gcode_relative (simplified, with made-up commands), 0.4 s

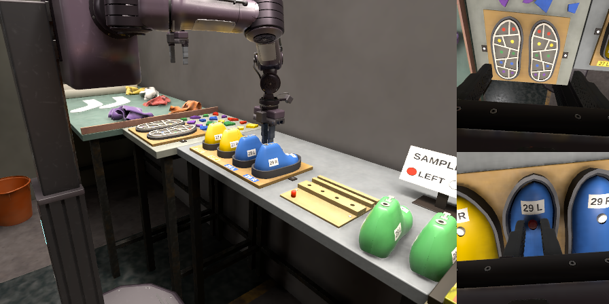R 553 -155 76, 0 0 -100, 0 -100 0, 21. L 482 359 328, 0 0 -100, 0 -100 0, 110. Base. Camera -178 -926 430, 55 76 -35, 81 -59 0

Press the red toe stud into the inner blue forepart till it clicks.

T1 G91 G1 X0.4 Y0.4 Z4.3 A0.0 B0.0 C0.0 S27.1
